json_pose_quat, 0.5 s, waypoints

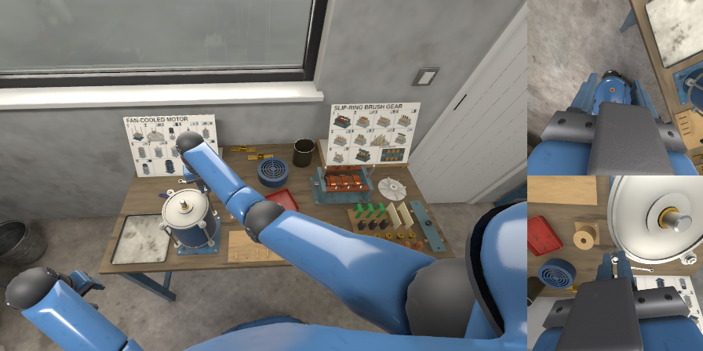R 605 86 262, 0 0 -100, -5 100 0, 12. L 332 443 224, 13 12 -98, 67 -75 0, 58. Base. Head -13 53. Camera 102 -16 953, 59 -13 -80, -22 -98 0
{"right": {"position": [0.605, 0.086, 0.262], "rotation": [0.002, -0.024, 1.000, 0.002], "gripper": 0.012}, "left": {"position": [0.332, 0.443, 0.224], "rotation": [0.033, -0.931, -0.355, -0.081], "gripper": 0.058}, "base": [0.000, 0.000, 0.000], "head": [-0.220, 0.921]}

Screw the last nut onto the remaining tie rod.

{"right": {"position": [0.605, 0.086, 0.259], "rotation": [0.002, 0.485, 0.874, 0.000], "gripper": 0.000}, "left": {"position": [0.333, 0.442, 0.224]}, "head": [-0.218, 0.920]}
